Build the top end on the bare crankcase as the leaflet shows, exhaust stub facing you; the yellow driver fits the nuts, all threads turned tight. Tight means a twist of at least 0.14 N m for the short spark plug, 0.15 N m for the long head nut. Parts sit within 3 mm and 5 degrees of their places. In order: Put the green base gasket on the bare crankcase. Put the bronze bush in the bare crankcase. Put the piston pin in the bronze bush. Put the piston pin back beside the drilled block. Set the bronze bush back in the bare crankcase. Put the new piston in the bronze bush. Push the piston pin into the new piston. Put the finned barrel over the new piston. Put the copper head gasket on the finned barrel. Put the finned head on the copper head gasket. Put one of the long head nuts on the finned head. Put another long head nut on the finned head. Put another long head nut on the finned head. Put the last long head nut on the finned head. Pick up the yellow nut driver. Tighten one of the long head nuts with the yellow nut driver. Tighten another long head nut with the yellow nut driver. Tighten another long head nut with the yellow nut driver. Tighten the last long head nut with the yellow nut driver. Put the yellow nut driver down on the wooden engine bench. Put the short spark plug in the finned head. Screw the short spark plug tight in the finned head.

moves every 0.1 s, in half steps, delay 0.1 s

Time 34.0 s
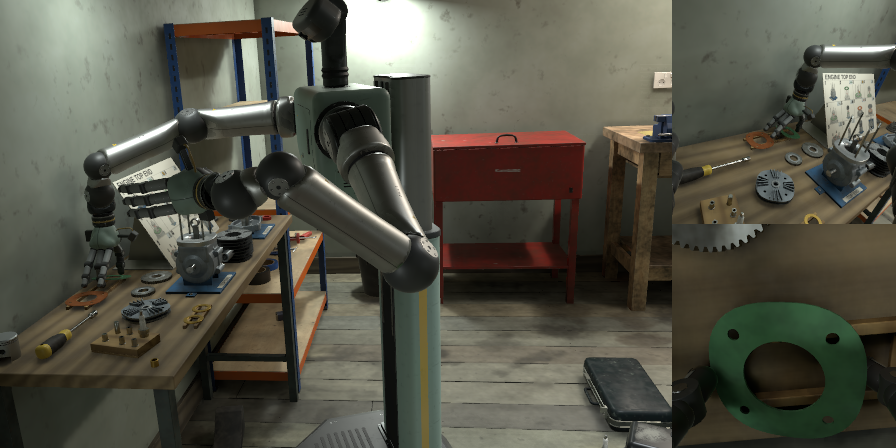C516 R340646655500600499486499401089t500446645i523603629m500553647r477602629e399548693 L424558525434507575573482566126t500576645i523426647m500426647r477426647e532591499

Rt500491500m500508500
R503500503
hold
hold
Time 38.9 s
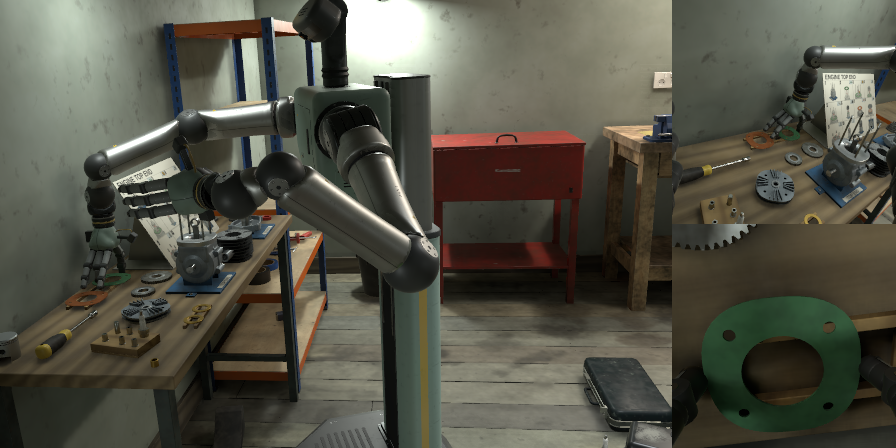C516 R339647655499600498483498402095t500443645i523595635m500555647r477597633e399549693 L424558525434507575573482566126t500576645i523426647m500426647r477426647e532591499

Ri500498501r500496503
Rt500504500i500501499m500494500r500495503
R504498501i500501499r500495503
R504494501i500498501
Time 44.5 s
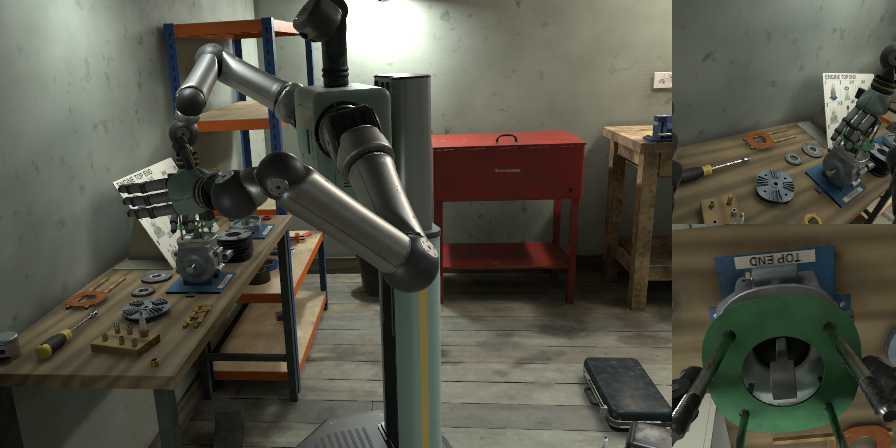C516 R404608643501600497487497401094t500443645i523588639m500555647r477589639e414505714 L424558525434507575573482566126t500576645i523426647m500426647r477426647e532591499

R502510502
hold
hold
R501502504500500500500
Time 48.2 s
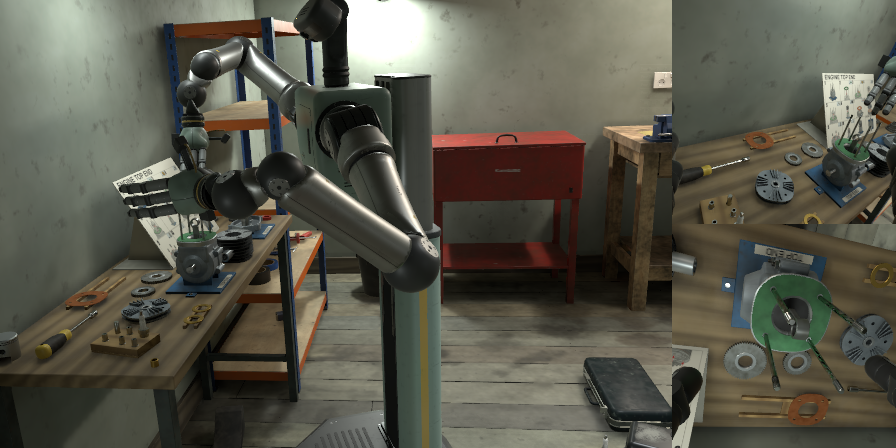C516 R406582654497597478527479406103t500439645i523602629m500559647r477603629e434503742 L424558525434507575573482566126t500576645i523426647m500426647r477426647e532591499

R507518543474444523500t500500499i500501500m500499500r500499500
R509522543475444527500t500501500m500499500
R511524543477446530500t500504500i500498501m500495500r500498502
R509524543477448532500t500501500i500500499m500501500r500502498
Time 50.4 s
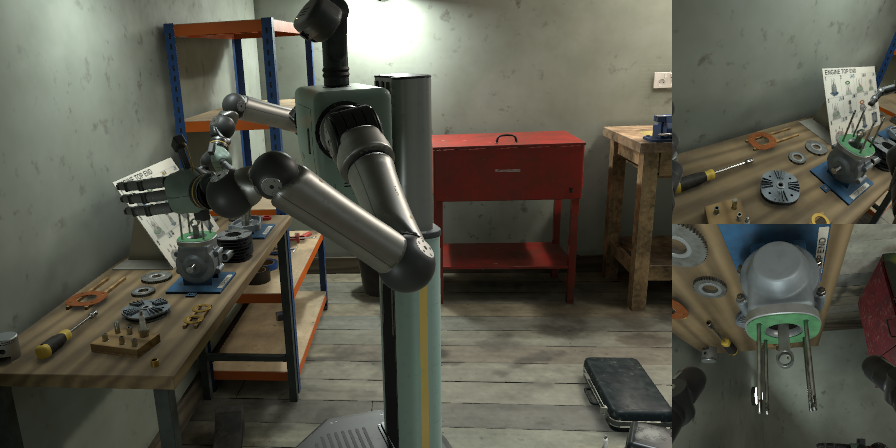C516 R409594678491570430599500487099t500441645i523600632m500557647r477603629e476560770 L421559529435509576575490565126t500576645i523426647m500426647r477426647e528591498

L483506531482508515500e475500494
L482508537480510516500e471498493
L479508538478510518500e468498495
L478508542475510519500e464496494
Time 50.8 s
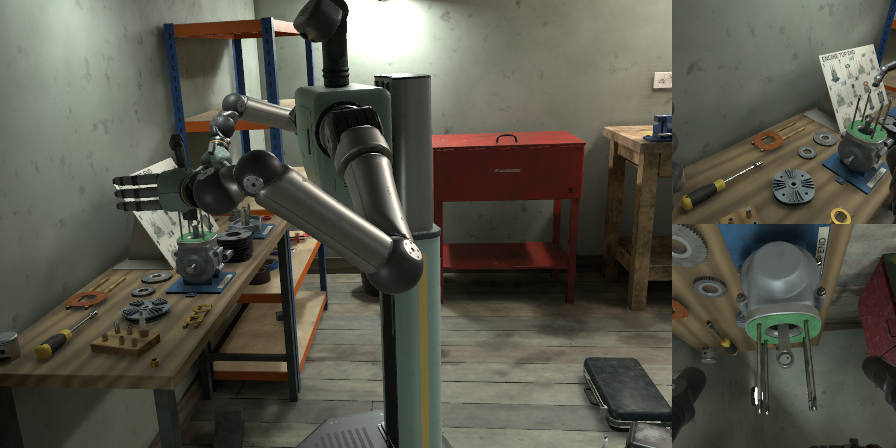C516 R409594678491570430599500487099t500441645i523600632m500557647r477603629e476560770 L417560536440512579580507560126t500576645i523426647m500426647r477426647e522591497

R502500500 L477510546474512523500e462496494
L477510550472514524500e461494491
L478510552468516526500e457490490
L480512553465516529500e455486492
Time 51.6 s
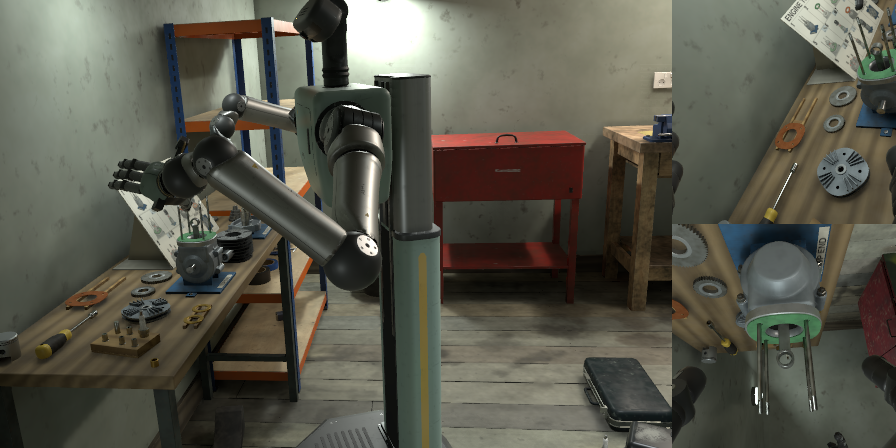C516 R409594678491570430599500487099t500441645i523600632m500557647r477603629e477560770 L407567558451530582575562522126t500576645i523426647m500426647r477426647e503585493

L489522551455524535500
L492524547453526537500
L493526541452528539500e457462492
L495528534451530538500e461456491
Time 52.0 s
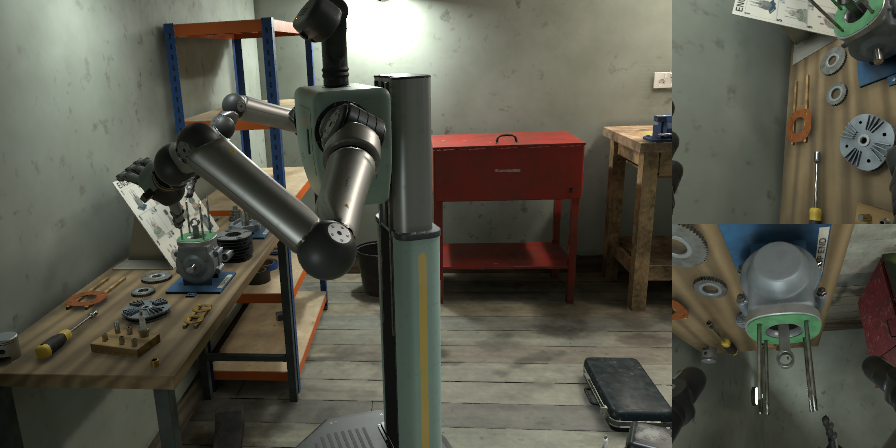C516 R409594678491570430599500487099t500441645i523600632m500557647r477603629e477560770 L404573569457545578556581483126t500576645i523426647m500426647r477426647e493578492

L496530528448532540500e461454493
L498530520448534540500e464454494
L497532512449536538500e468452495
L499532504447536535500e470450495
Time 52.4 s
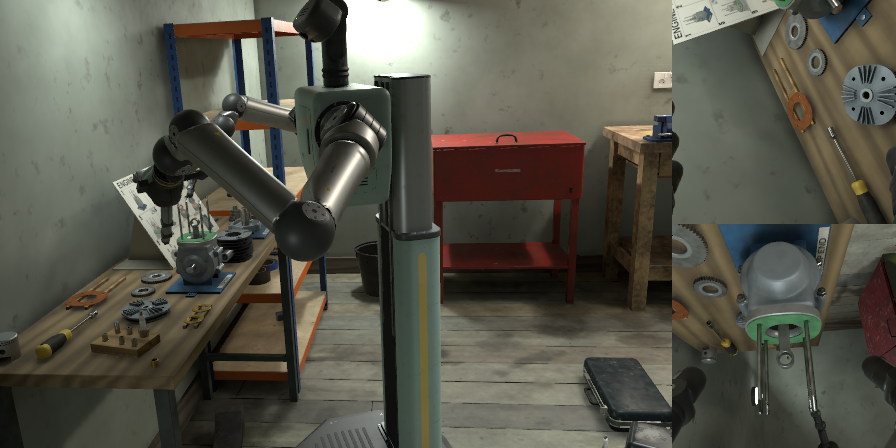C516 R409594678491570430599500487099t500441645i523600632m500557647r477603629e477560770 L403580575460562568522578442126t500576645i523426647m500426647r477426647e486568490

L500532498447536533500e474450496
L500534490448538531500e478448497
L502532484446538529500e480446498
L504532480449536526500e484450498
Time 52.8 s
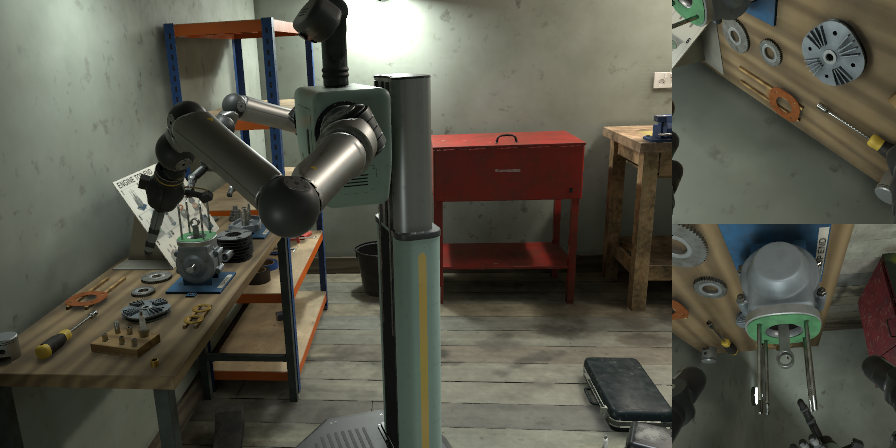C516 R409594678491570430599500487099t500441645i523600632m500557647r477603629e477560770 L402588573460576552484550415126t500576645i523426647m500426647r477426647e481557489

L507532479452536520500e485454501
L509532477458534515500e487450501
L510532474461532512500e492454500
L513530470463530508500e496456501
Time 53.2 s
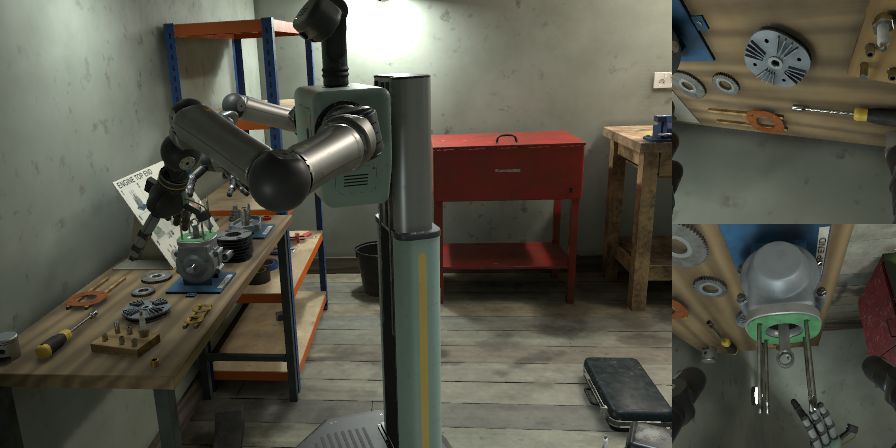C516 R409594678491570430599500487099t500441645i523600632m500557647r477603629e477560770 L403596568460585535455515412126t500576645i523426647m500426647r477426647e479546489

L513528468464528506500e496454501
L514526464466526505500e497456503
L515526460469524503500e502462502
L515522458471522502500e501466504
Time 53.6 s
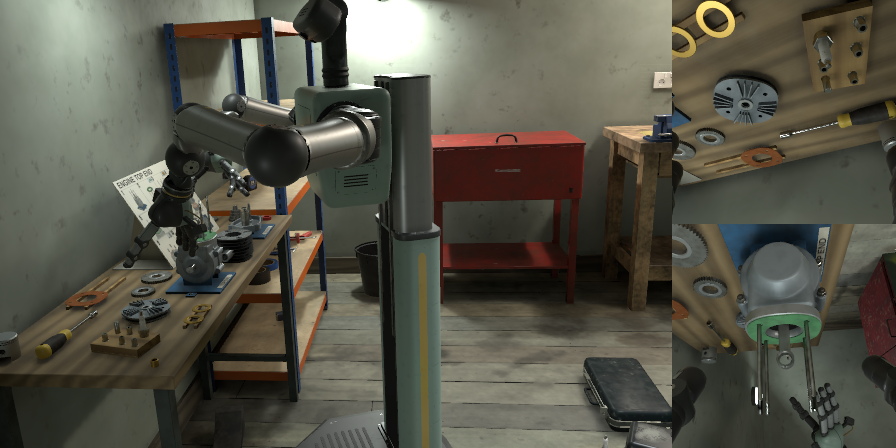C516 R409594678491570430599500487099t500441645i523600632m500557647r477603629e477560770 L406603560462590520437491423126t500576645i523426647m500426647r477426647e480537489

L518520457471522500500e503466503
L518516457471520500500e503464503
L516512456473518500500e505466503
L516512456478518499500e507470506
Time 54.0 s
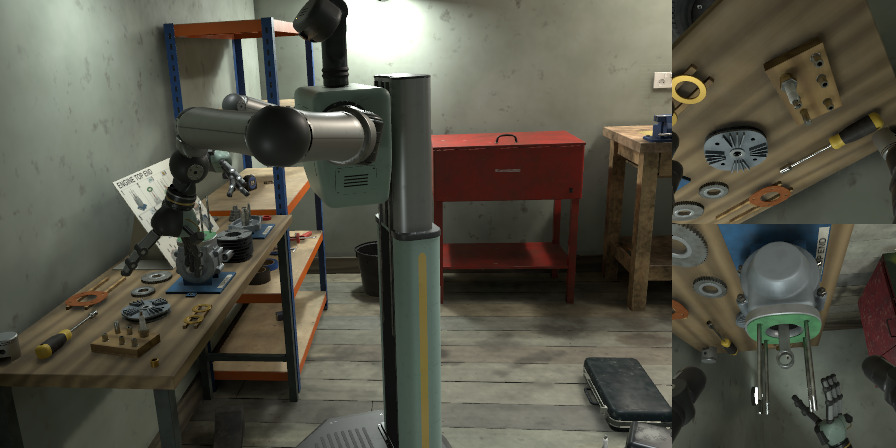C516 R409594678491570430599500487099t500441645i523600632m500557647r477603629e477560770 L409607551463593506426475438126t500576645i523426647m500426647r477426647e481530490

L515510458478516497500e508474502
L515508460480512498500e503476505
L515508462482512498500e508478502
L514504464484512497500e510480500
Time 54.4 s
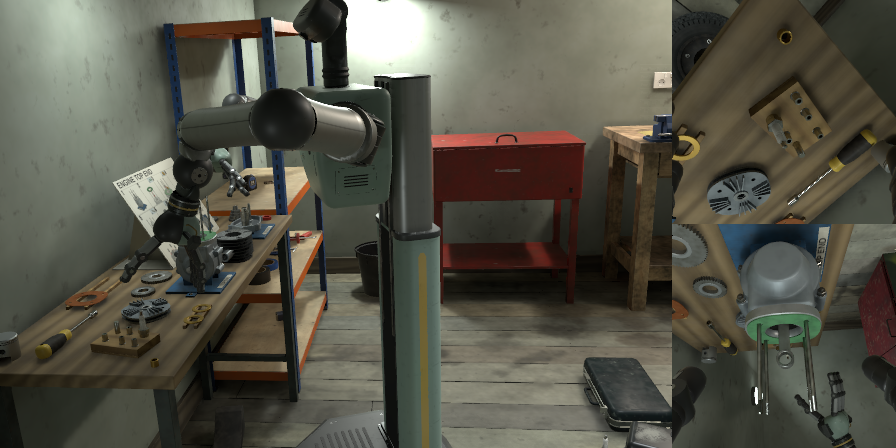C516 R409594678491570430599500487099t500441645i523600632m500557647r477603629e477560770 L412610541465594496419468451126t500576645i523426647m500426647r477426647e484525490

L515504469486510497500e508482502
L514502472488506497500e505484503
L512502476490506498500e503486505
L509502479492506498500e503490503
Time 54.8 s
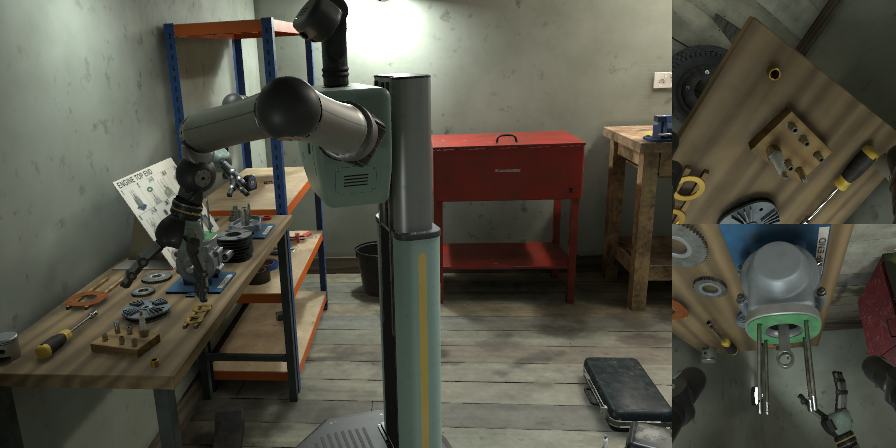C516 R409594678491570430599500487099t500441645i523600632m500557647r477603629e477560770 L415611535467594490415465460126t500576645i523426647m500426647r477426647e486521490

L507500485494504499500e502492502
L507500489496502499500e499492504
Le497496503
L502498498
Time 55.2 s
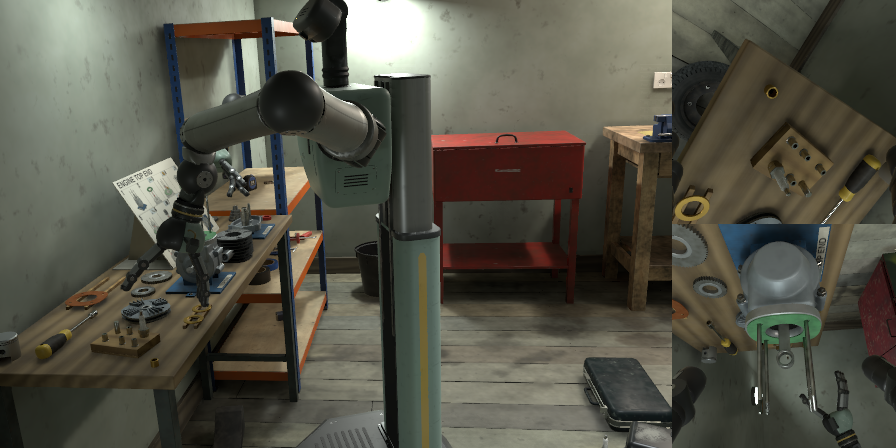C516 R409594678491570430599500487099t500441645i523600632m500557647r477603629e477560770 L416611532467594487414465464126t500576645i523426647m500426647r477426647e486520490

hold
hold
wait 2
L504498501
hold
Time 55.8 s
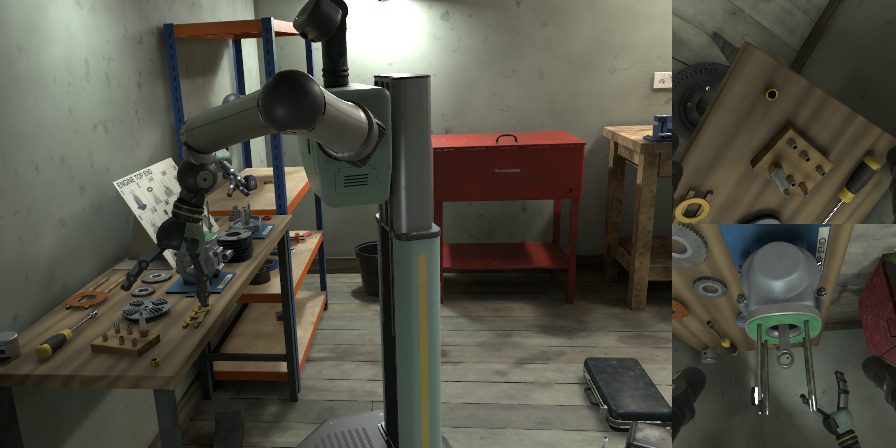C516 R409594678491570430599500487099t500441645i523600632m500557647r477603629e477560770 L416611532467594487414465464126t500576645i523426647m500426647r477426647e487520490

L504498499
hold
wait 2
Lt500494503i500503502m500503502r500503502
Lt500466510i500516506m500516506r500519507
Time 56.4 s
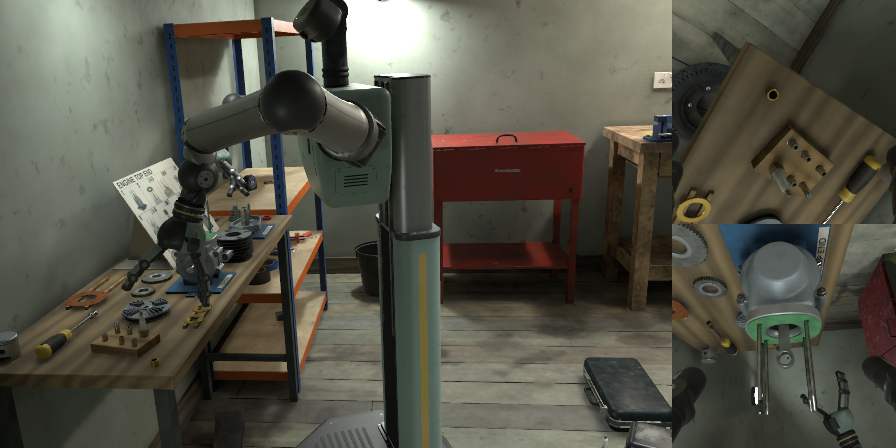C516 R409594678491570430599500487099t500441645i523600632m500557647r477603629e477560770 L416611532467594487414465464126t500576645i523426647m500426647r477426647e487520490

Lt500432508i500538510m500538510r500541510
Lt500406492i500550508m500550508r500552508
Lt500413478i500547503m500547503r500548502
Lt500441477i500529500m500529500r500530499
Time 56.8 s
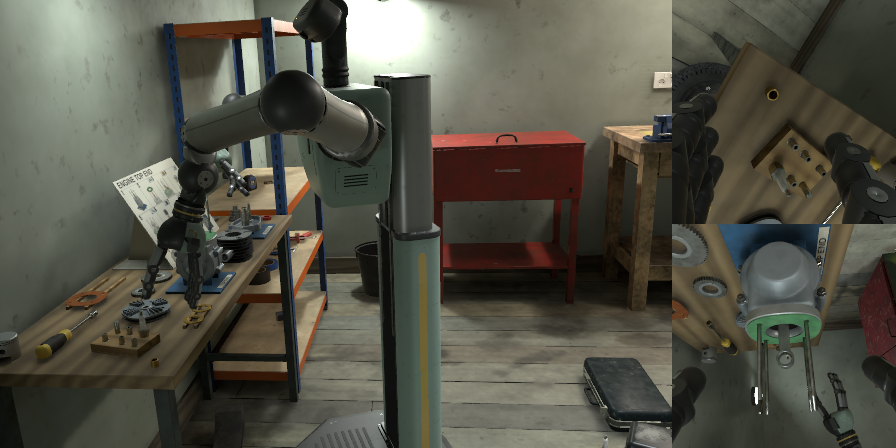C516 R409594678491570430599500487099t500441645i523600632m500557647r477603629e477560770 L416611532467594487414465464025t500507654i523465657m500465657r477467657e487520490

hold
Lt500487492i500515497m500518498r500513497
Lt500492493i500557462m500567467r500554463
Lt500504495i500562402m500581405r500560400
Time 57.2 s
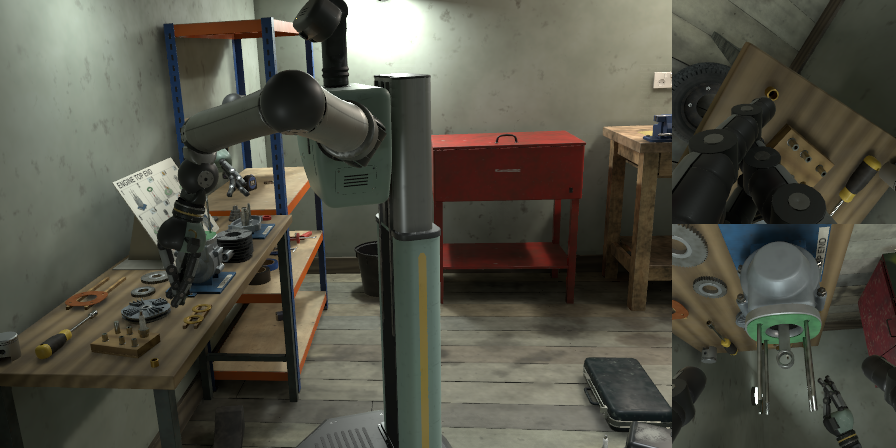C516 R409594678491570430599500487099t500441645i523600632m500557647r477603629e477560770 L416611532467594487414465464000t500480644i523492655m500470658r477494654e487520490

Lt500508492i500512373m500543367r500510371
Lt500506487i500470401m500526367r500467399
Lt500501488
Lt500497492i500468478m500512372
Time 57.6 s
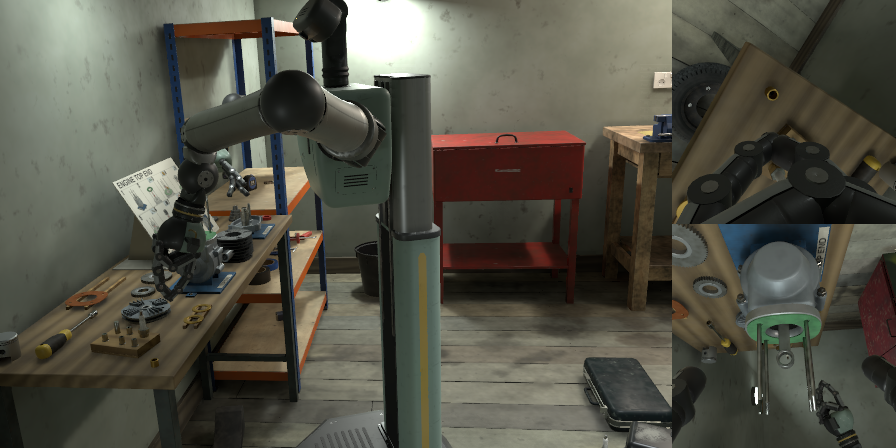C516 R409594678491570430599500487099t500441645i523600632m500557647r477603629e477560770 L416611532467594487414465464000t500506643i523539543m500498650r477540540e487520490

Lt500494494m500506374
Lt500491494m500502376
Lt500527506m500530403
Lt500533506m500532454
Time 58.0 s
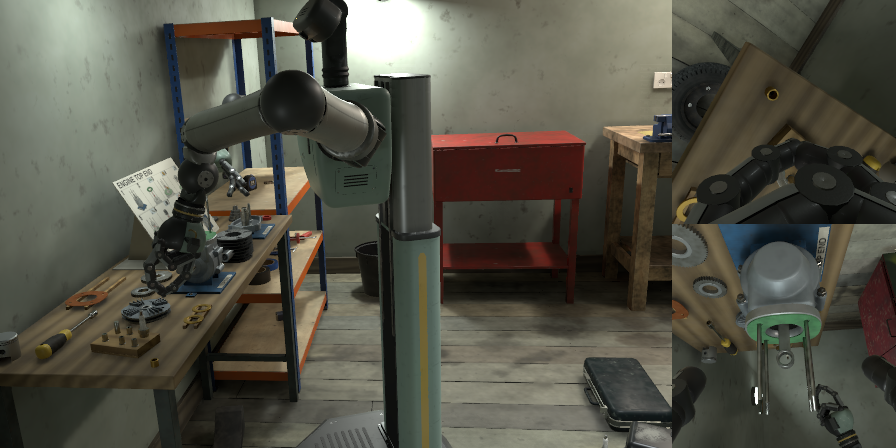C516 R409594678491570430599500487099t500441645i523600632m500557647r477603629e477560770 L416611532467594487414465464000t500516639i523539543m500508645r477540539e487520490

Lt500532505m500491501
Lt500528500m500490509
Lt500524499m500489513
Lm500491502
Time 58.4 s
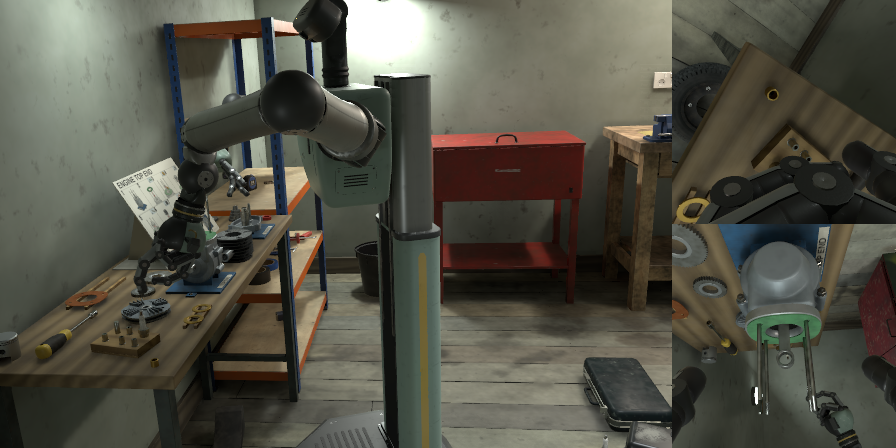C516 R409594678491570430599500487099t500441645i523600632m500557647r477603629e477560770 L416611532467594487414465464015t500555646i523539543m500522629r477540539e487520490

Lt500510499m500490505
Lt500505500m500490507
Lt500504500m500489506
Lt500503500m500491505
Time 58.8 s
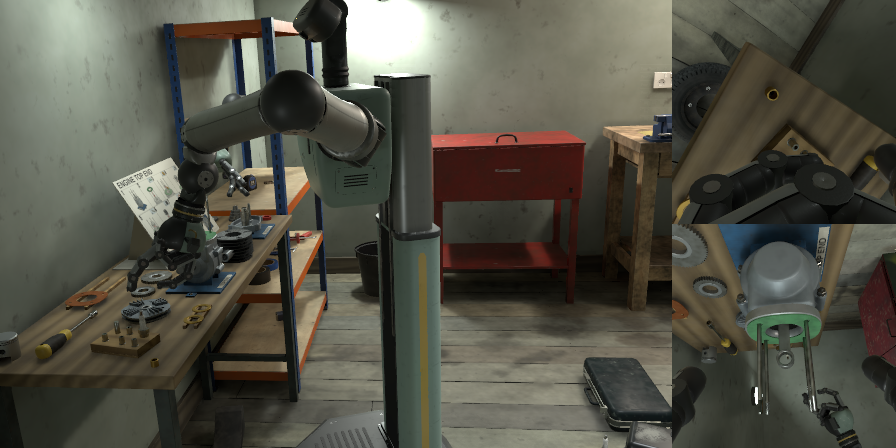C516 R409594678491570430599500487099t500441645i523600632m500557647r477603629e477560770 L416611532467594487414465464038t500569645i523539543m500513632r477540539e487520490

Lm500494503
hold
hold
L496514499498500500500
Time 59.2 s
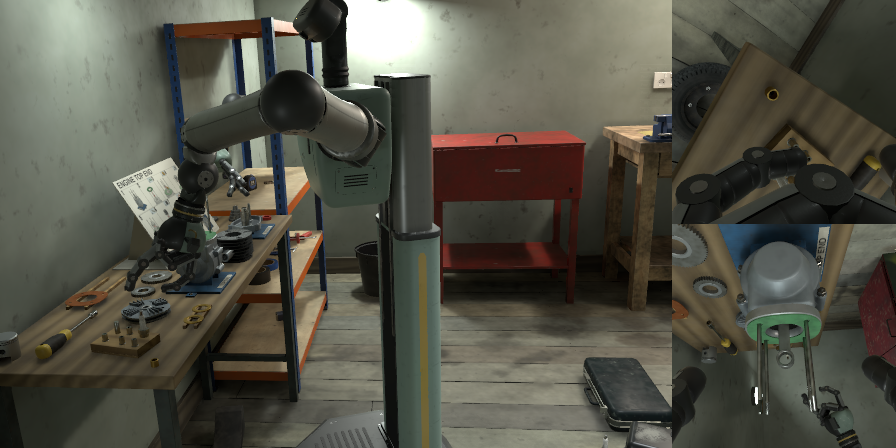C516 R409594678491570430599500487099t500441645i523600632m500557647r477603629e477560770 L416611532467594487414465464048t500571645i523539543m500506636r477540539e487520490

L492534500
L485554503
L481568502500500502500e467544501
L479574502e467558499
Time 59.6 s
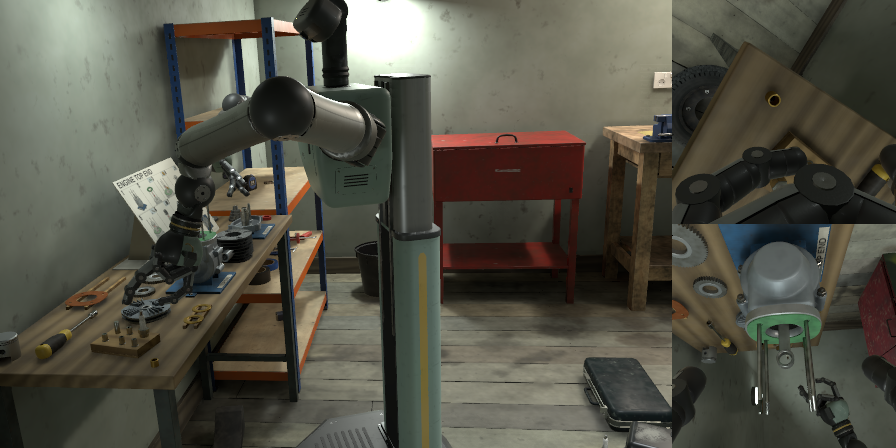C516 R409594678491570430599500487099t500441645i523600632m500557647r477603629e477560770 L413622532467593486414464464048t500571645i523539543m500506636r477540539e480525491

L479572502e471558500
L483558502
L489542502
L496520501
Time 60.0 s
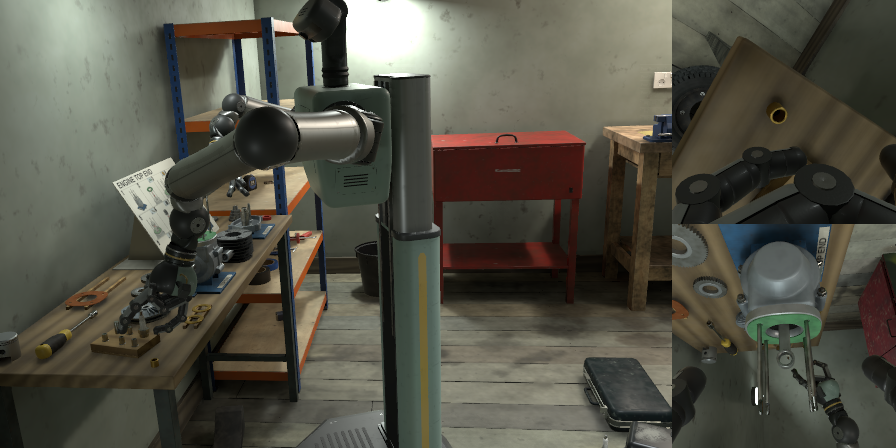C516 R409594678491570430599500487099t500441645i523600632m500557647r477603629e477560770 L409635532467593486414464464048t500571645i523539543m500506636r477540539e475534492

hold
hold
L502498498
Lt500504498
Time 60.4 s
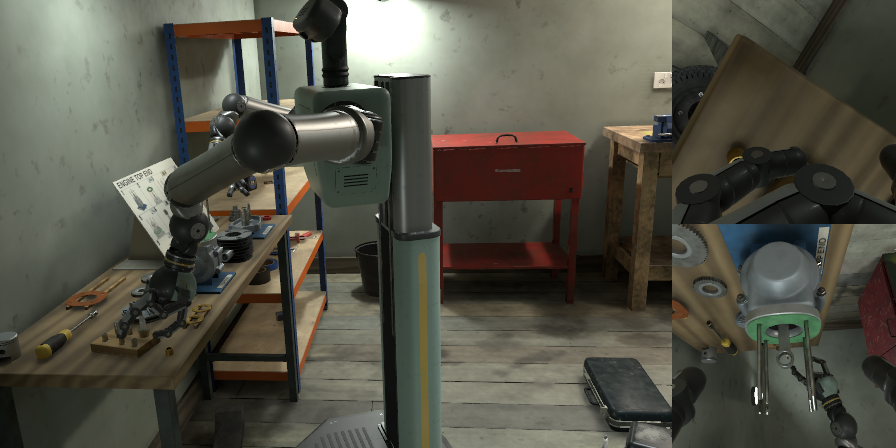C516 R409594678491570430599500487099t500441645i523600632m500557647r477603629e477560770 L409636532467593486414464464048t500571645i523539543m500506636r477540539e475535492

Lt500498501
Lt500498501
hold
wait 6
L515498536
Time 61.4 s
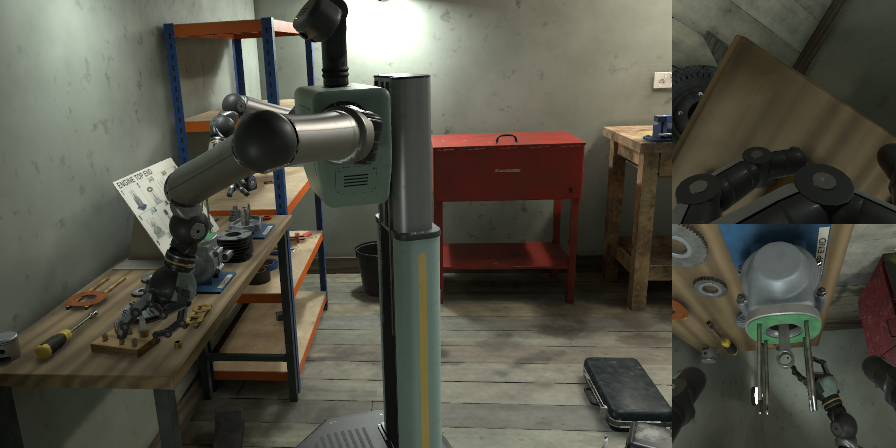C516 R409594678491570430599500487099t500441645i523600632m500557647r477603629e477560770 L409636532467593486414464464046t500570645i523539543m500506636r477540539e475535492

L529500574
L533500589
L531500581
L520498549e456490531
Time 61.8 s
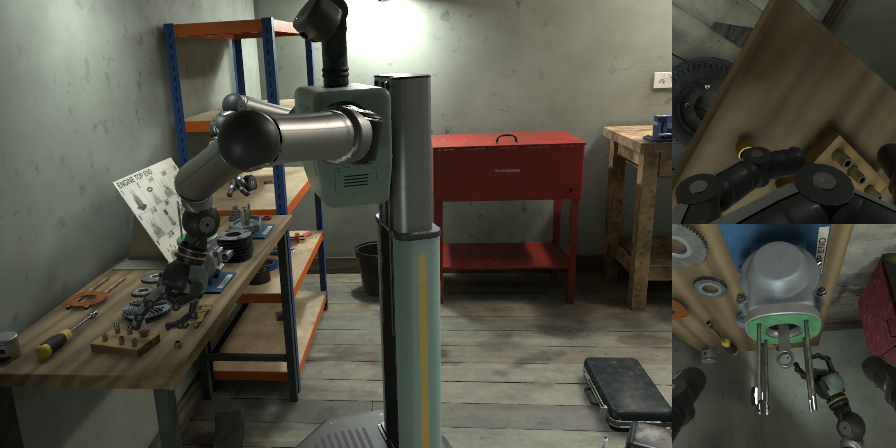C516 R409594678491570430599500487099t500441645i523600632m500557647r477603629e477560770 L414636547467593486414464464046t500570645i523539543m500506636r477540539e463534499

hold
hold
hold
hold
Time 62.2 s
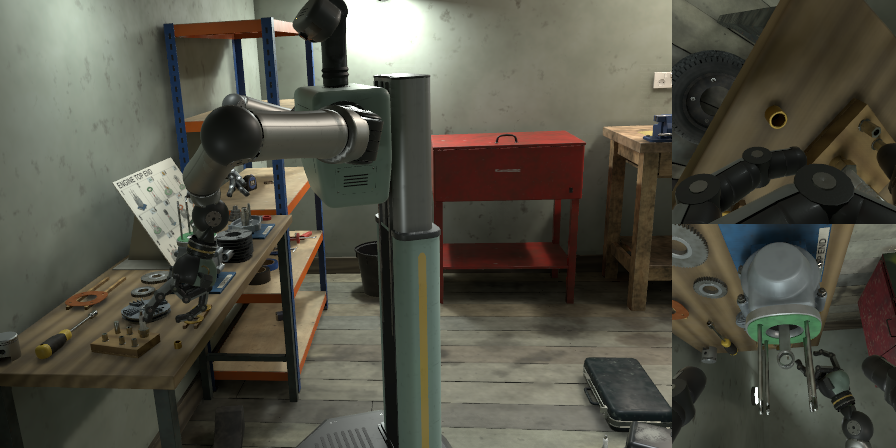C516 R409594678491570430599500487099t500441645i523600632m500557647r477603629e477560770 L416636551467593486414464464046t500570645i523539543m500506636r477540539e460533500

hold
Lt500504498
L502500500t500501500
hold
Lt500499500
hold
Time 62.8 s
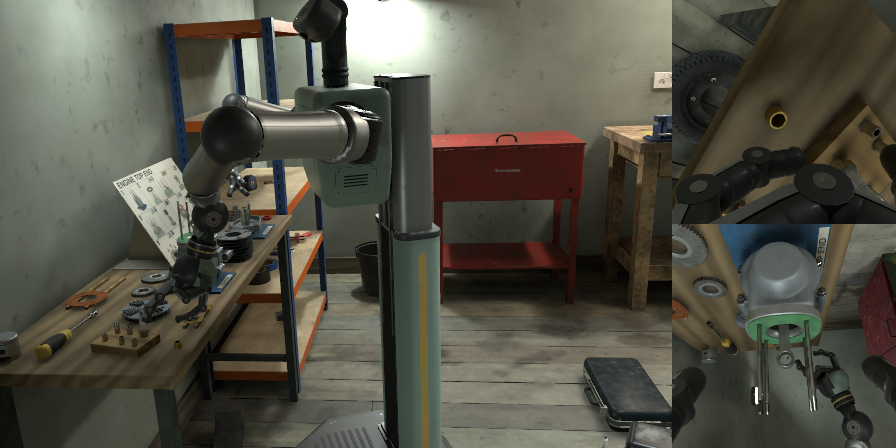C516 R409594678491570430599500487099t500441645i523600632m500557647r477603629e477560770 L416636551467593486414464464046t500569645i523539543m500506636r477540539e460533500

hold
hold
Lt500499500
hold
Lt500498501
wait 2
L506510499
L510520500
L512530501
L511534498
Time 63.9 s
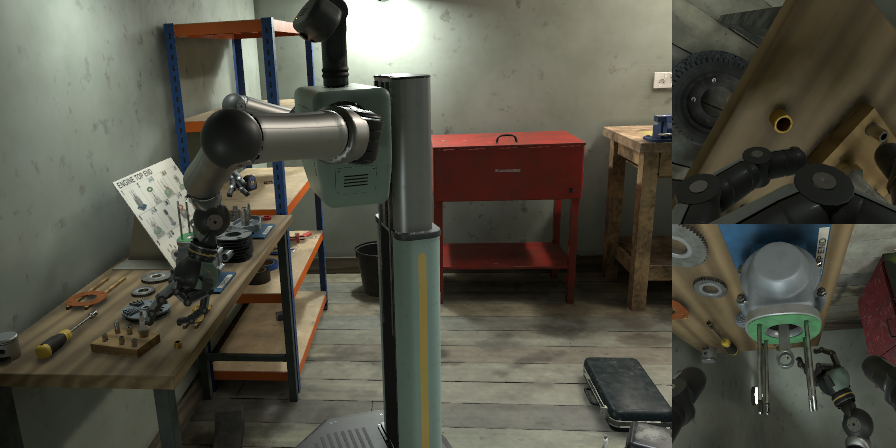C516 R409594678491570430599500487099t500441645i523600632m500557647r477603629e477560770 L417639551467593486414464464045t500568646i523539543m500506636r477540539e460536500

L506530499
L504524499
L502522498
L502520498
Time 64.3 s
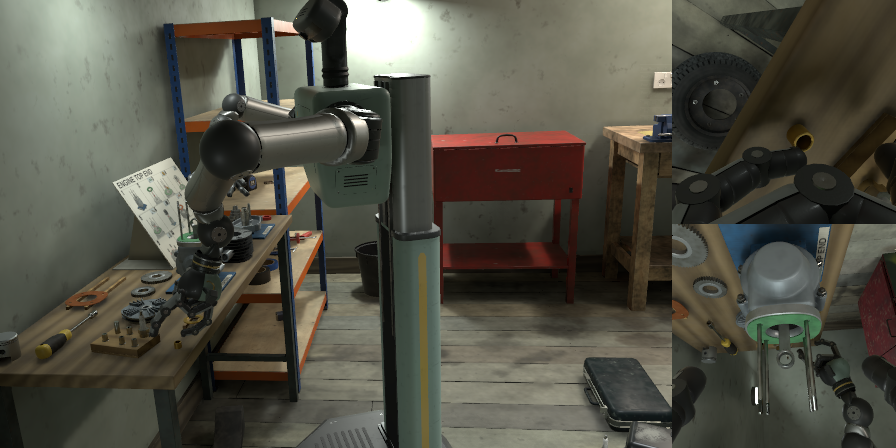C516 R409594678491570430599500487099t500441645i523600632m500557647r477603629e477560770 L418646551467593486414464464045t500568646i523539543m500506636r477540539e459540500

L502514500
L502510500
hold
L502502498
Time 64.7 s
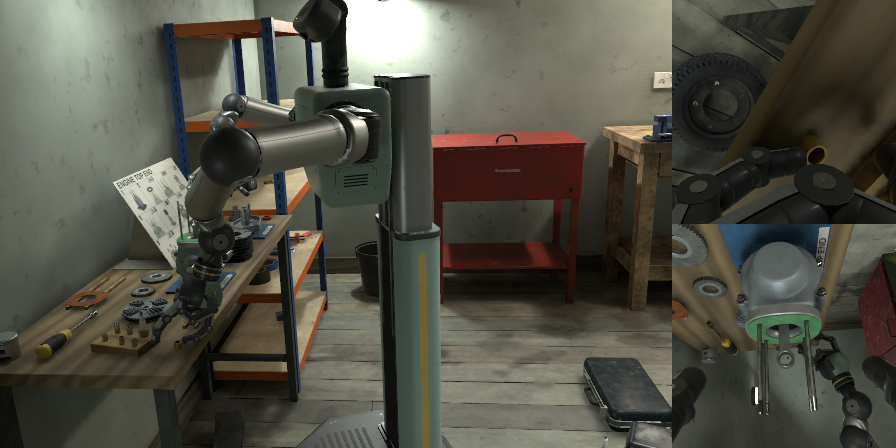C516 R409594678491570430599500487099t500441645i523600632m500557647r477603629e477560770 L418649551467593486414464464045t500568646i523539543m500506636r477540539e459542501

hold
hold
Lt500504498
Lt500501500
hold
Lt500499500
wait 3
Lt500499500
hold
Lt500498500
hold
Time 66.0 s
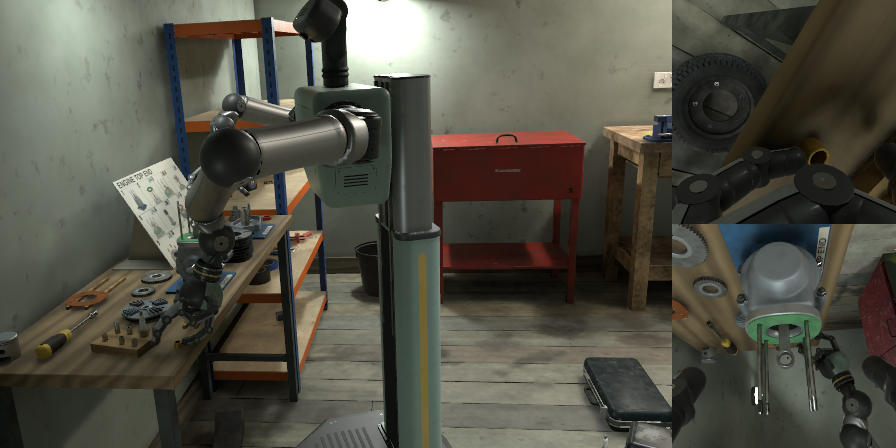C516 R409594678491570430599500487099t500441645i523600632m500557647r477603629e477560770 L418649551467593486414464464043t500566646i523539543m500506636r477540539e459542501

Lt500498501
Lt500498501
L502496500
L502494500t500499500
L500494500
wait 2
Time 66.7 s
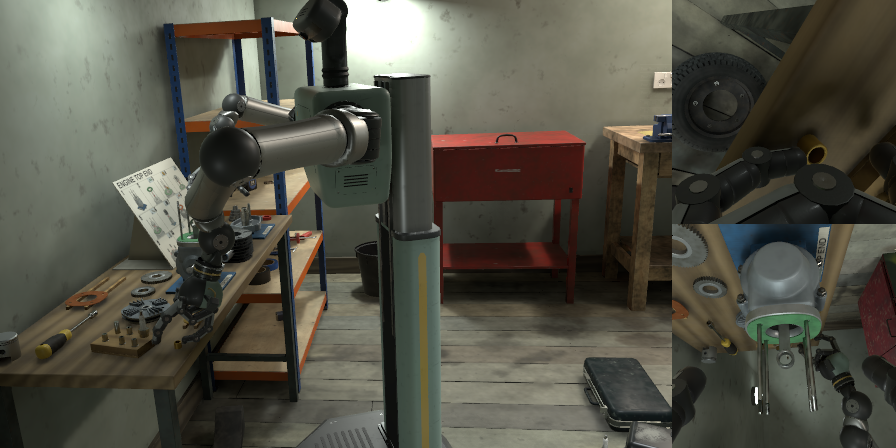C516 R409594678491570430599500487099t500441645i523600632m500557647r477603629e477560770 L417648551467593486414464464042t500566645i523539543m500506636r477540539e459541501

Lt500499500
Lt500504498
Lt500498500
Lt500491503
Lt500491503
Lt500491502
Lt500491502
Lt500491502
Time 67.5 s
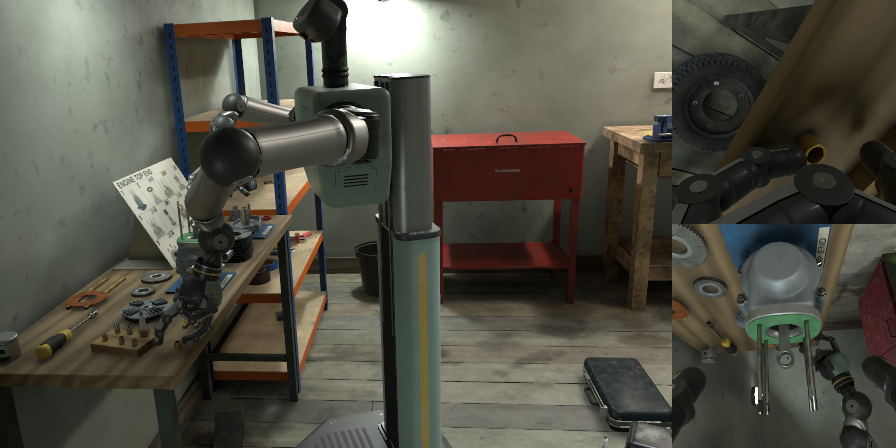C516 R409594678491570430599500487099t500441645i523600632m500557647r477603629e477560770 L417648551467593486414464464034t500557648i523539543m500506636r477540539e459541501

Lt500491502
Lt500491501
Lt500491501
Lt500491501
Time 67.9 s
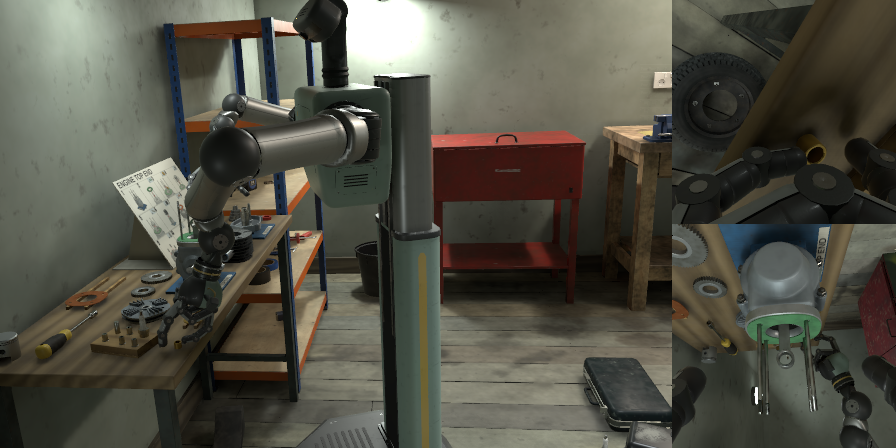C516 R409594678491570430599500487099t500441645i523600632m500557647r477603629e477560770 L417648551467593486414464464024t500547650i523539543m500506636r477540539e459541501

Lt500491501
Lt500491501
Lt500491500
Lt500491500
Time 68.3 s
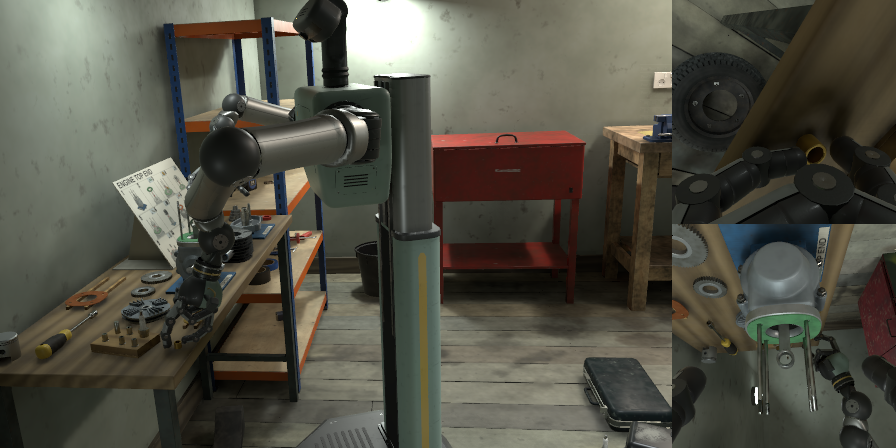C516 R409594678491570430599500487099t500441645i523600632m500557647r477603629e477560770 L417648551467593486414464464014t500537651i523539543m500506636r477540539e459541501

Lt500491500
Lt500491500
Lt500491500
Lt500491499m500502499
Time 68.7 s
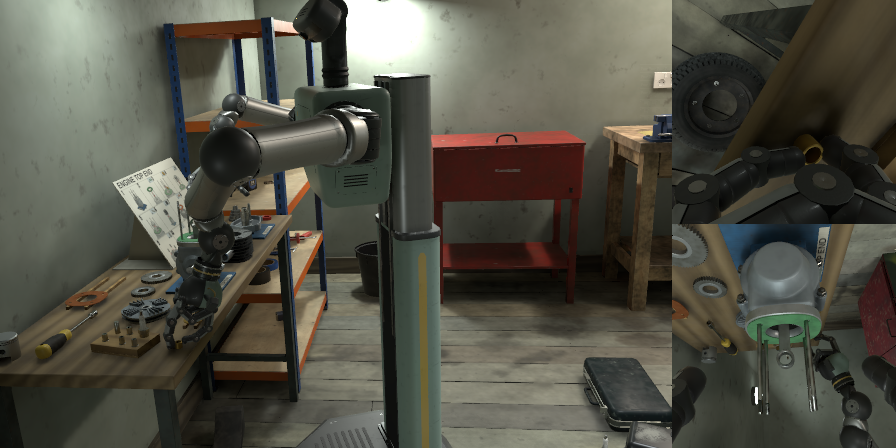C516 R409594678491570430599500487099t500441645i523600632m500557647r477603629e477560770 L417648551467593486414464464009t500531651i523539543m500504637r477540539e459541501

L502494498m500503498
L502486498t500492499m500505497
L502470502502500500500m500505497
L502454511507498497500e507470497
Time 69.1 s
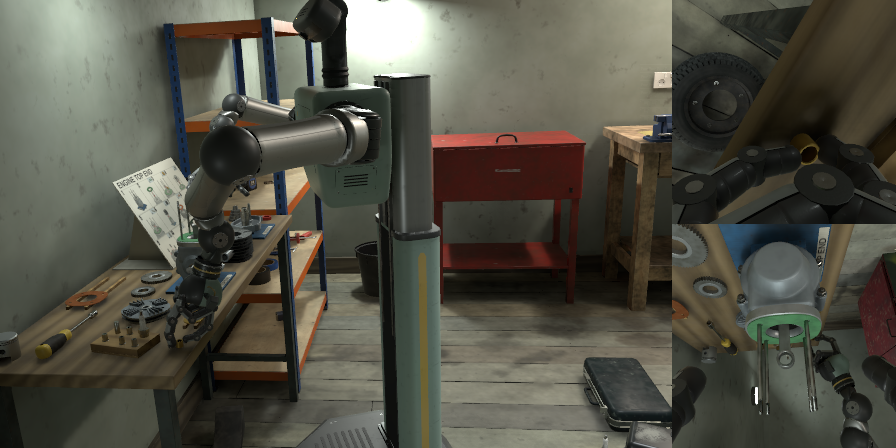C516 R409594678491570430599500487099t500441645i523600632m500557647r477603629e477560770 L417646551467593486414464464009t500529651i523539543m500503637r477540539e460540500

L495450532520490492500e506466499
L488454555534482487500
L485458566542478485500
L485458566545476483500
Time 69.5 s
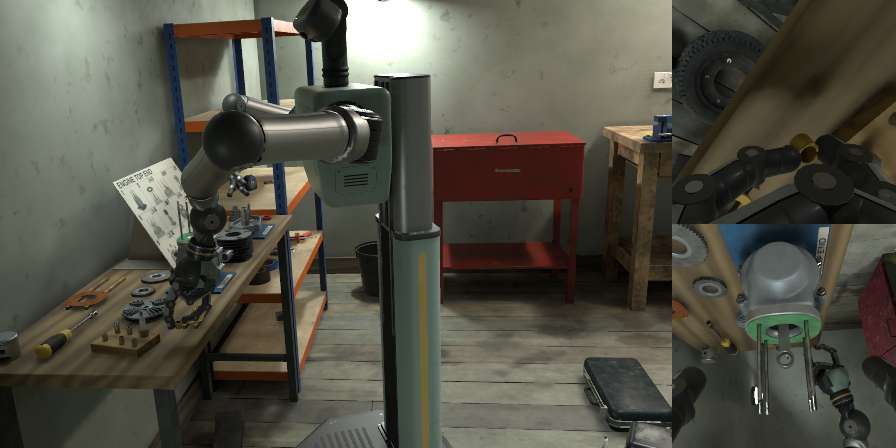C516 R409594678491570430599500487099t500441645i523600632m500557647r477603629e477560770 L416636561474596500416477451009t500529651i523539543m500502638r477540539e462534499

L487460567543478483500
L487462567543478483500
L487464567543478483500
L487462569543478481500e503512497
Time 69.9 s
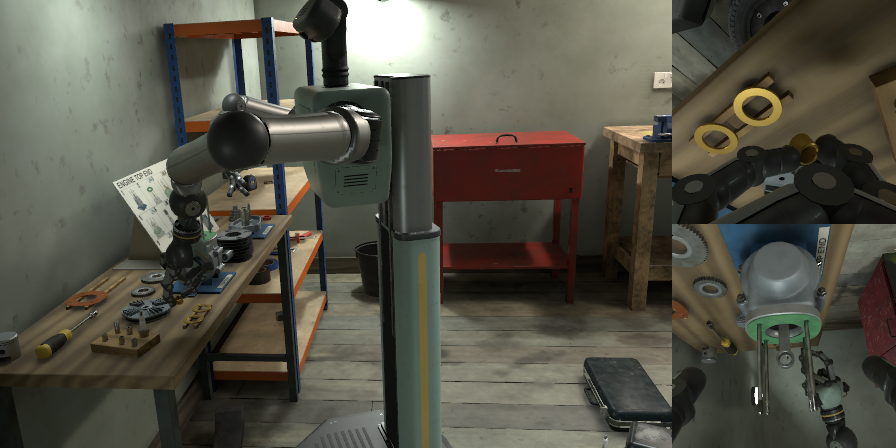C516 R409594678491570430599500487099t500441645i523600632m500557647r477603629e477560770 L413628576484595527425506434009t500529652i523539543m500502638r477540539e464536498

L487462569542480479500e496512501
L487462569542480477500e493518505
L487464569541482474500
L487464569537484471500
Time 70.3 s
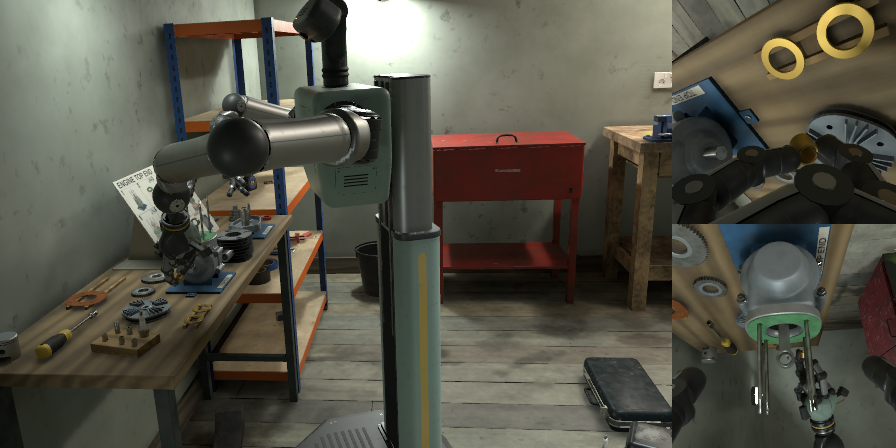C516 R409594678491570430599500487099t500441645i523600632m500557647r477603629e477560770 L409619592493584553440539430009t500529652i523539543m500502638r477540539e462539498

L484462570538484467500
L486464571536486465500
L487464569536488465500
L487464567536488465500
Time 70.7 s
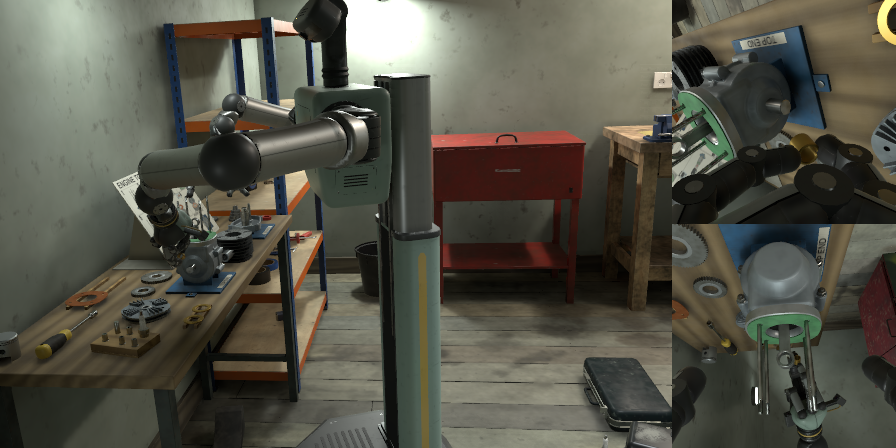C516 R409594678491570430599500487099t500441645i523600632m500557647r477603629e477560770 L406611608505567574461569439009t500529652i523539543m500502638r477540539e456547503

L487466567535488465500
L489468567534488467500e480550524
L492472556529490472500e487540520
L495478540521492478500
